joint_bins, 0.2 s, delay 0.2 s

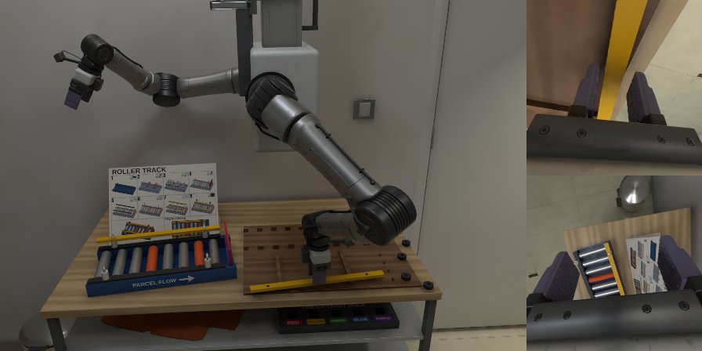R joints 77 18 -52 90 48 -107 52, 635 -90 540, 50 0 -87, 0 -100 0, 94. L joints -53 42 -49 125 -21 -65 -105, -86 199 49, 0 0 -100, -12 99 0, 36. Torso joints 520. Base. Camera 95 1270 810, -2 -93 -37, -100 4 -3

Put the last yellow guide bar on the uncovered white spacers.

128 128 128 128 128 128 128 255 129 128 128 126 128 129 128 40 128 128 128 128
